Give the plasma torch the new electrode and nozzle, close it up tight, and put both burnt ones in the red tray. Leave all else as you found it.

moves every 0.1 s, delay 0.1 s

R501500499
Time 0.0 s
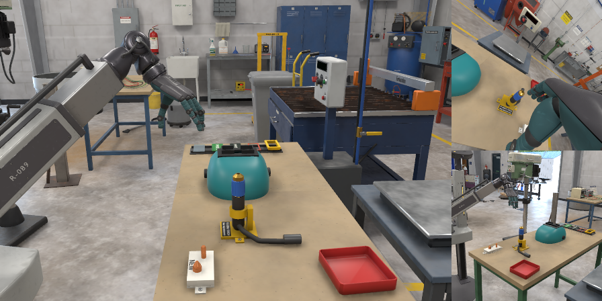C517 R470562511500600500598500482093t515490622i521603619m504605623r487605619l472601598e428525496

hold
Ri501500500r500493502l500498501
R501499498i502500500m501500500r500464501l501481507
Rm502500500r501442485l504457503
Rm502500500r503441464l509441481
Ri501500500r504464462l509454467
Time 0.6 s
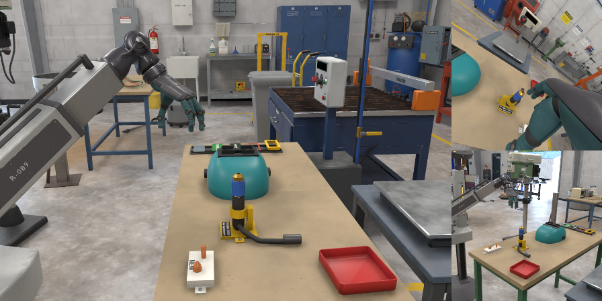C517 R470562511500600500598500482093t515490622i523603619m505605623r487568620l473580605e428525496

Rr503486474l506477471
Rr501496489l503494489
Rr500499495l501499498
R501498499l501499498
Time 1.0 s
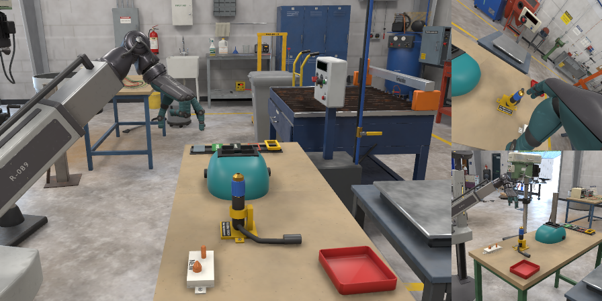C517 R470562511500600500598500482093t515490622i524603619m506605623r491532581l481533574e428525496

R501494499e500494501
R501488499r500499498l501500498e499488501
R501483499e500483501
R501478498r500500499l501500499e500478500
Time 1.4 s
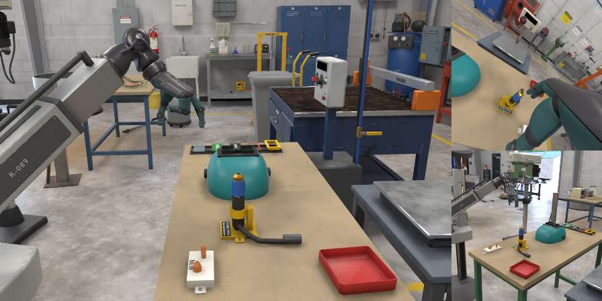C517 R470559511500600500598500482093t515490622i524603619m506605623r491532579l481532572e428522496

R501472498e500473500
R501474498e500475501
R501476499e500476501
R501476499e500476501
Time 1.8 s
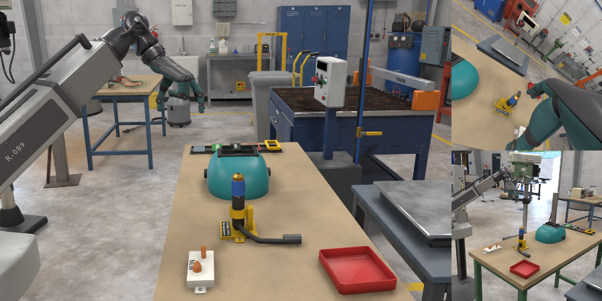C517 R470549510500600500598500482093t515490622i524603619m506605623r491531578l481532571e428512496

R501476499e500476501
R501477499e500477501
R501476499e499476501
R501478498e500478500
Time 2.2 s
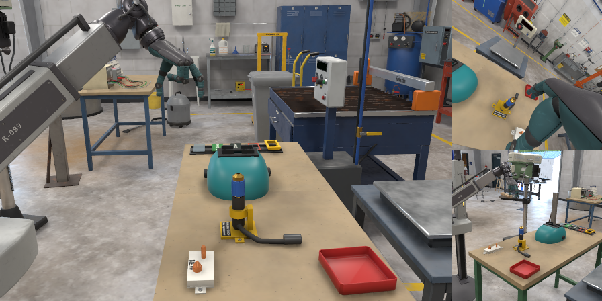C517 R470539511500600500598500482093t515490622i524603619m506605623r491532578l481532571e428502496

R501478498e500479501
R501477498e500478501
R501478499e500478501
R501477499e500477501
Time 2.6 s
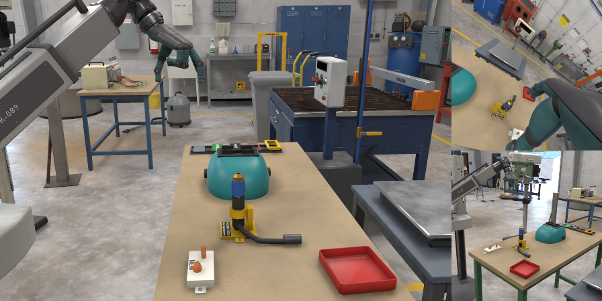C517 R470530511500600500598500482093t515490622i524603619m506605623r491532578l481532571e428493496

R501477499e500477501
R501476498e500477501
R501478498e500478500
R501482498e500482500
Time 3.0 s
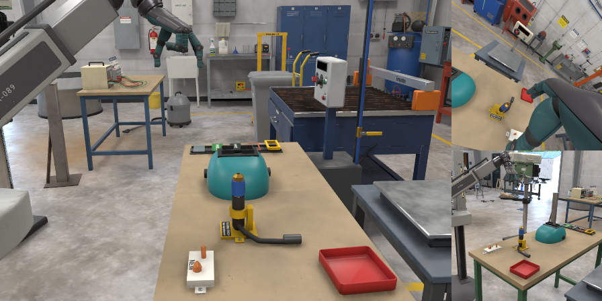C517 R470520511500600500598500482093t515490622i524603619m506605623r491532578l481532571e428483496

R501488498e500488500
R501494499
hold
hold
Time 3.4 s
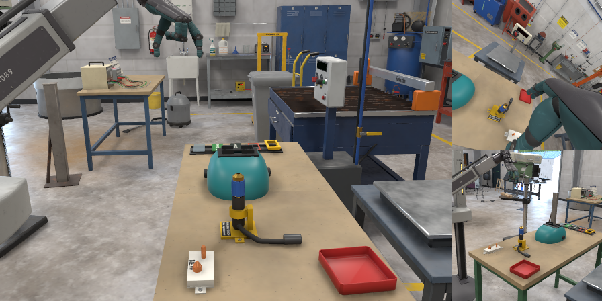C517 R470515511500600500598500482093t515490622i524603619m506605623r491532578l481532571e428478496

R501499498
hold
Rt500501500m500499500
R503505497502502499500t500505500i500496501m500496500
R505512495503505497500t500508500i500493502m500492500
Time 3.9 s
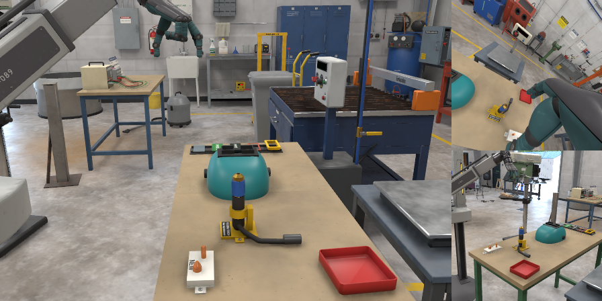C517 R470516511501600501598500481093t515492622i524602619m506604623r491532578l481532571e428479496

R508521492505509495500t500510500i500491503m500490500
R511529491507512494500t500510500m500489500
R513534489509514493500t500511500i500493502m500489500
R514536489509515492500t500504500i500496501m500495500
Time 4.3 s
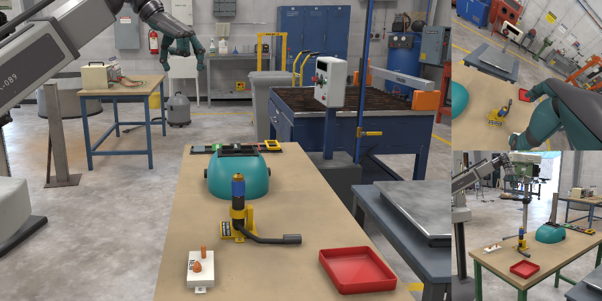C517 R474525508508599508595495468075t515503622i524594622m506592623r491532578l481532571e428487494

R513536489509515491500t500502500i500495501m500496500
R513536489509515491500t500501500i500495500
R513536489509515492500t500502500
R513536489509515492500t500501500i500501500m500498500
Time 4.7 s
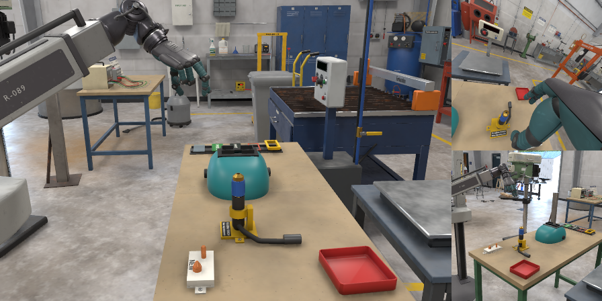C517 R480542504524595518583490445064t515508622i524586623m506586623r491532578l481532571e427507490

R513536490509515492500t500513499i499495501m500493499r500499497l501500498
R512536490509515492500t500501500i500499500m501500500r500500499l501500500
R512536490509515492500m500502500
R512535490509515492500r500500501
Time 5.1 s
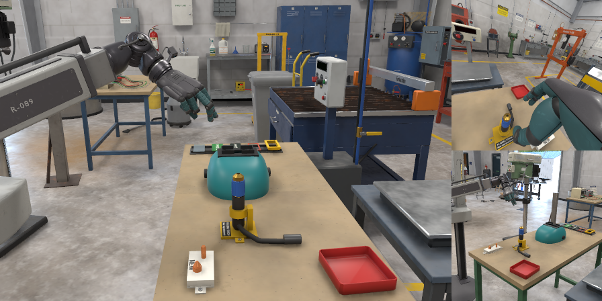C517 R485556501538590523570489429056t515513622i523584623m506584623r491531577l482532570e428519489

R512534491509515492500
R511534492509515492500i500501500
R510533494509515492500
R509532494508515493500
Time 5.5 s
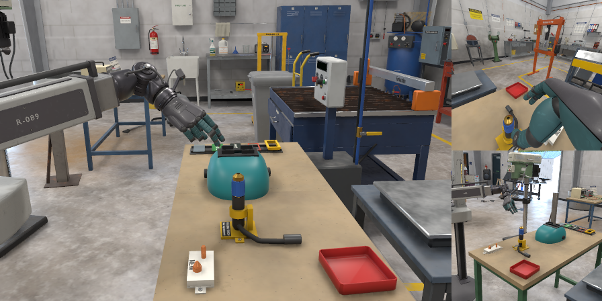C517 R491572498555580525549493413062t515509622i524586623m506586623r491531578l482532571e430538490

R510535495508513494500
R510539496507511494500
R509536497505509495500
R506527498504507497500
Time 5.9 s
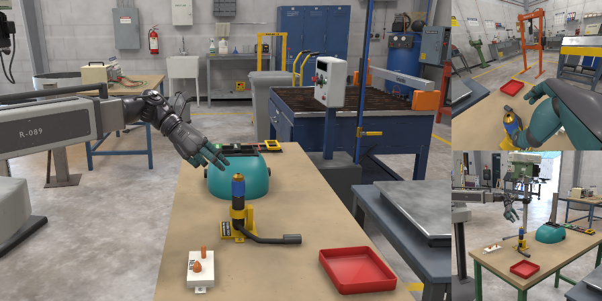C517 R494585497565573522535498406062t515509622i524586623m506586623r491531578l482532571e432549492

R503516499503504499500
R502507499501502500500
hold
R502500499500500500500
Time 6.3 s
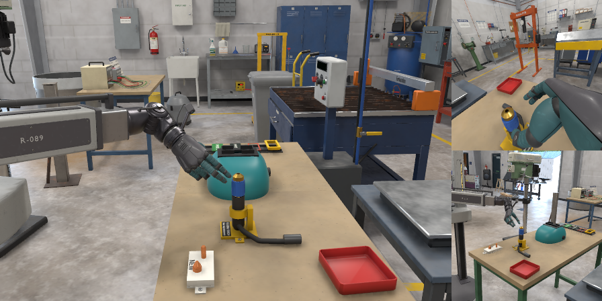C517 R495591497567571521530500404062t515509622i524586623m506586623r491531578l482532571e433556494

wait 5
R502500498
hold
hold
hold
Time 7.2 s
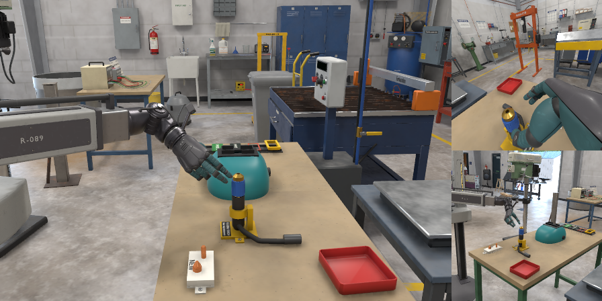C517 R496591497568571521530500405062t515509622i524586623m506586623r491531578l482532571e434556494

R507506500t500503500i500497500m500497500
R514513502t500506500i500494500m500495500
R519518504t500505500i500495500m500495500
R520519504i500495500m500495500
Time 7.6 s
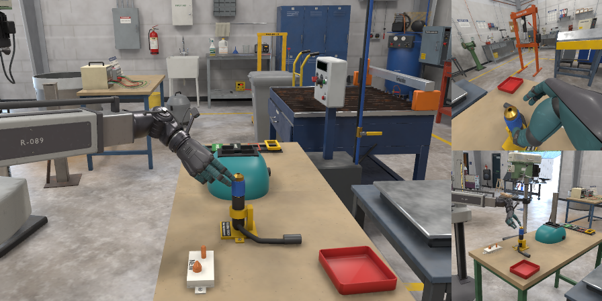C517 R501596498568571521530500404053t515514622i524581623m506581623r491531578l482532571e438560495

R518519504i500495500m500495500
R515515503t500501500
R509508501t500502500
R504503499t500503500i500499500
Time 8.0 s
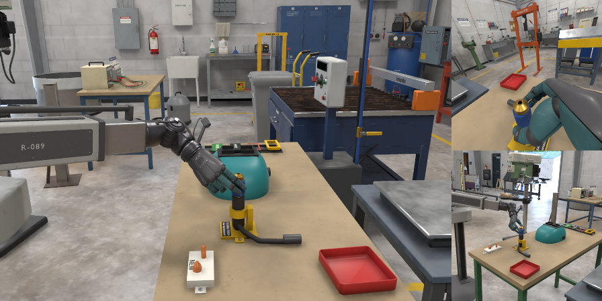C517 R506602499568571521530500404047t515515622i524577623m506577623r491531578l482532571e443565497

R501500499t500503500
Rt500507498i500495499m500495499r500500498l501500499
Rt499500500i500499500m500499500r500500499l501500500
Rt500502500i500499500m500499500
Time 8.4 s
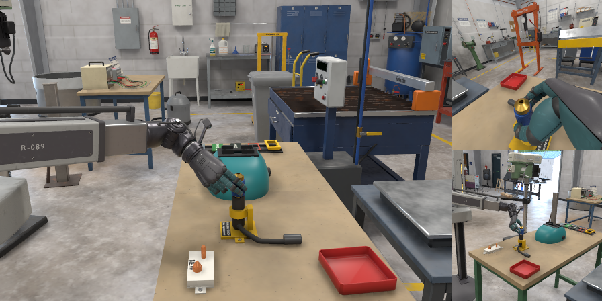C517 R507602500568571521530500405039t516520621i524574623m506574622r491531578l482532570e444565498

Rt500501501i500499501m500498501
Rt500504500i500496500m500496500
Rt500505500i500495500m500495500
Rt500505500i500493500m500495500
Rt499500500m501500500
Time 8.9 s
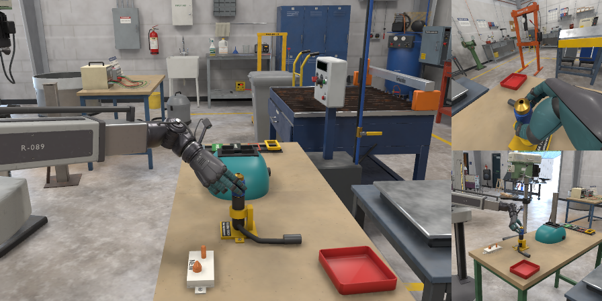C517 R507602500568571521530500405033t515523622i524570623m506571623r491531578l482532570e444565498

Rt500509498i499495499m500496499
Rt503527490i498486496m500487495r500499497l501500498
Rt505542479i497478493m499478490r500499496l502499496
R500499499500498500500t506545475i497475492m499476489r500499496
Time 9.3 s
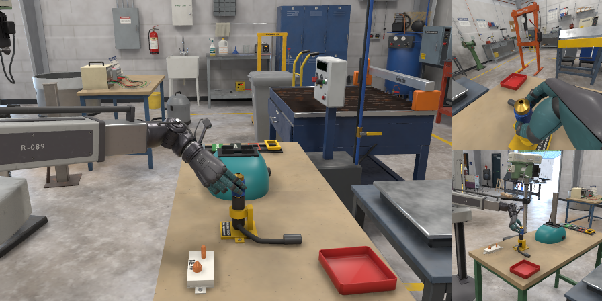C517 R507602500568571521530500405030t515524622i524568623m506569623r491531577l482532570e444565498

R499499499500494500500t506545475i497475492m498475489r500499496l502499496
R499499498500489500500r500499496l501499496
R500499497500485500500r500499496l501499496
R500499497500482500500m505478490r500499496l501500496
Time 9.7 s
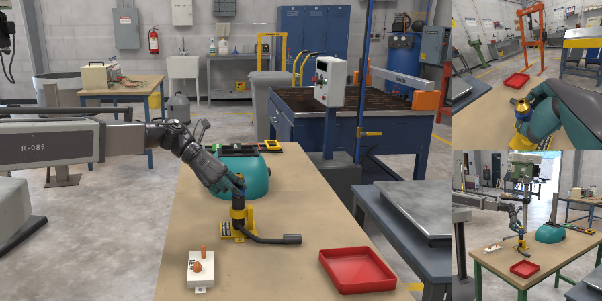C517 R507602500566571526537500407027t516525622i524568623m500567622r492530573l483530564e443565494

R500499497501480500500r500499496
R501498498501479500500t502546474m505480491r500499496l501500498
R501498498501479500500r500499496l500500498
R501498498501479500500
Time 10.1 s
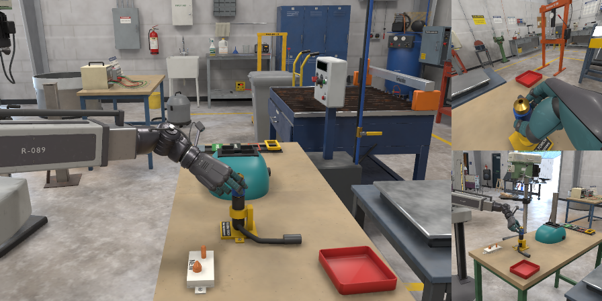C517 R507602499556571542560500420028t519525622i524567623m505567622r492528568l483530560e440565483

R502499497501479500500
R501499497501479500500r500500497l501501499
R501499498500480500500
R502499498500480500500
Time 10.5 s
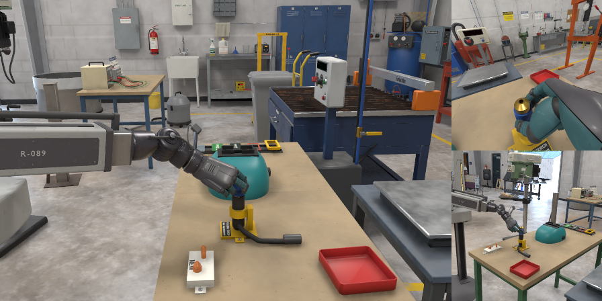C517 R507602499539571558583501444028t517526622i525568623m507569623r492528565l483530557e442565469

R502499498501480500500t503544475m498476489r500501498
R502499498501480500500
R502499498500480499500
R502500498500480499500
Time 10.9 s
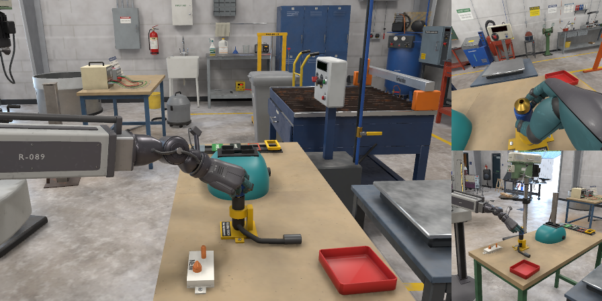C517 R507602499522571567595501469028t516526622i525568623m505569623r492529564l483531557e448564460

R502500498501480500500
R502500498501480500500
R502499498500480500500
R502499498500479500500
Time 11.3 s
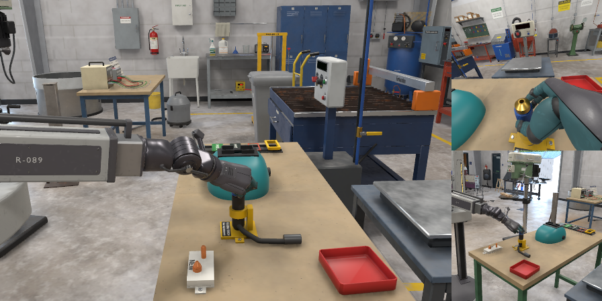C517 R507602499505571570600500492028t516526622i525568623m504569623r492529564l483531557e454565454

R502499499501479500500
R502499499501480500500
R502499499501480500500
R502499499501480500500
